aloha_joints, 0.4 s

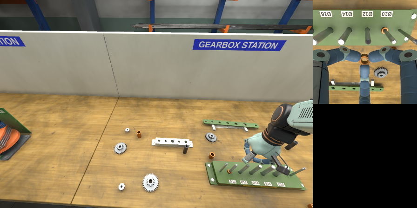R joints 27 3 123 6 46 -91, 313 -163 130, 0 0 -100, 50 87 0, 15, tips 0 -16 132, 13 8 132, -14 8 131. Torso joints 250. Base. Camera 57 215 646, 75 4 -66, 6 -100 0
[0.475, 0.047, 2.152, 0.099, 0.804, -1.589, 0.11, 0.000, -0.016, 0.132, 0.013, 0.008, 0.132, -0.014, 0.008, 0.131, 0.250, 0.000, 0.000, 0.000]

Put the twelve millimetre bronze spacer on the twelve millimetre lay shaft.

[0.487, -0.013, 2.210, 0.099, 0.815, -1.601, 0.01, 0.000, -0.013, 0.130, 0.008, 0.005, 0.129, -0.009, 0.005, 0.128, 0.250, 0.000, 0.000, 0.000]
